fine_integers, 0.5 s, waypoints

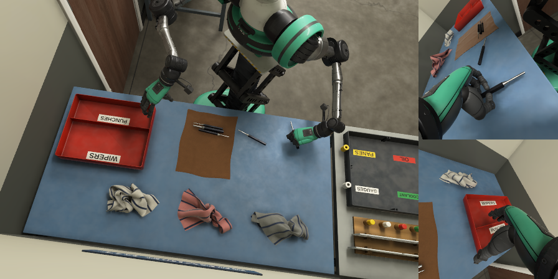R 536 12 1030, 0 0 -100, 100 0 0, 96, tips 15 -12 123, 21 106 124, 4 106 125, -13 107 122, -28 104 102. L 81 448 847, 1 0 -100, -82 58 -1, 2, tips 18 -34 106, 18 -57 108, 7 -44 64, -10 -42 57, -22 -41 52. Base. Camera 769 518 2083, -27 -24 -93, -78 62 7
53629,1213,102991,-22212,-22215,4,9600,1492,-1201,12307,2112,10563,12425,394,10631,12533,-1256,10666,12163,-2816,10434,10224,8077,44771,84686,-14403,27845,-84,158,1802,-3406,10615,1845,-5697,10778,654,-4431,6413,-1040,-4235,5710,-2154,-4131,5203,0,0,0

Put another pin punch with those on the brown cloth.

53638,1204,102983,-22208,-22215,2,9600,1492,-1200,12307,2112,10562,12425,393,10631,12533,-1256,10666,12164,-2816,10434,10224,21536,41990,86412,-18052,25648,-76,43,1795,-3719,10466,1889,-5331,10584,655,-4438,6412,-1059,-4258,5678,-2077,-4084,5211,4,-18,-1
